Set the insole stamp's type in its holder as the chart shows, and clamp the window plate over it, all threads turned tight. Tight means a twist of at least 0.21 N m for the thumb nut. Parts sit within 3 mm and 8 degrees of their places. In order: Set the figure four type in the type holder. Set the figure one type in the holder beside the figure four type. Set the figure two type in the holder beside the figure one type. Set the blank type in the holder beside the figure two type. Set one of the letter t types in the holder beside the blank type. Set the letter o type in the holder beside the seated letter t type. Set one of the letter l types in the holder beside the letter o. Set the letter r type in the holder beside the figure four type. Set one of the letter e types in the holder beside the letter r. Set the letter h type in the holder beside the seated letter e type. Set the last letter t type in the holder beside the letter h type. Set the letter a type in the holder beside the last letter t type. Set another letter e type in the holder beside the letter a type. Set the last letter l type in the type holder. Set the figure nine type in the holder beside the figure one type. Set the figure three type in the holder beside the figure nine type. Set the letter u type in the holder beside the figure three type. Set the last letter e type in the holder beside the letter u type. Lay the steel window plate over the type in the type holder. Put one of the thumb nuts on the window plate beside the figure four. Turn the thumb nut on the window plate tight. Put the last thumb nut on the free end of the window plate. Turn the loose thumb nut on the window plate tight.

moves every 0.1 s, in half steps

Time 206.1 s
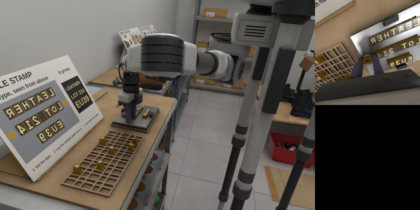C524 R479613459500600500553501585026e505527377

R500500500502612499500
R500500500502612499500
R500500500500610500500
R500500500500610500500
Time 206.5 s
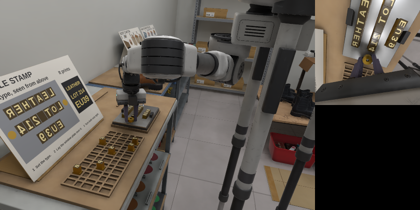C524 R480614459499600500598501518026e505528376

R500500500500612500500
R500500500500612500500
R500500500500612500500e501512496
R499500498500612500500
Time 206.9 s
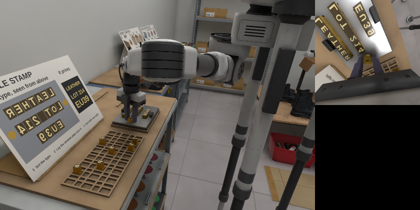C524 R480614459499600500579501439026e505530375

R499500498500612500500
R498500501500610500500
R498500501500610500500
R498500501502612499500
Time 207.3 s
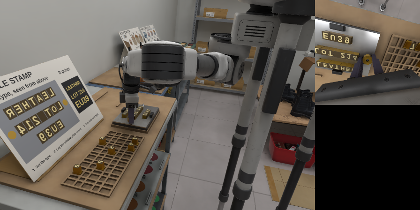C524 R480614459500600500508500400026e505531375

R498500501500612500500
R498500501500612500500
R500500500500612500500
R500500500500608500500
